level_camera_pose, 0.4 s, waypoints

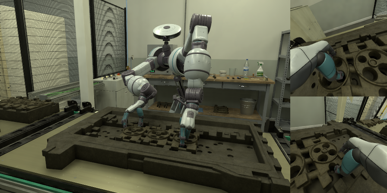R -62 463 1157, 9 92 -37, -96 -2 -29, 51, tips 20 32 152, 26 111 154, 2 96 155. L 182 461 971, -22 98 5, 11 -3 99, 42, tips 19 -24 152, 19 -116 154, 8 -56 79. Camera 1411, 0 23 97, 100 0 0
R484616539509592463404498471051t500500500i500500500m500500500 L546615493478598505511497599042t500500500i500500500m500500500

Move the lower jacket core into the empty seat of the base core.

R484616539512591461406498466036t503515496i504477499m503486497 L545615493477597504513499599028t504486498i505537498
